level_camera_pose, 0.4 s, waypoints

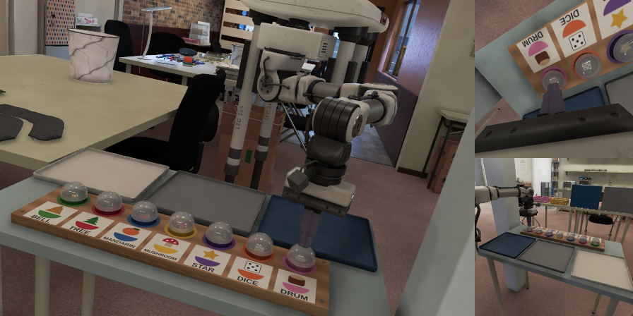R 185 339 616, 0 100 0, -89 0 45, 0. Base. Camera 411, 6 32 95, 98 -17 0
R546585404500600500411500545000 B500500500

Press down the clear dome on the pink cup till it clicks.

R546587404500600500411500545001 B499500500
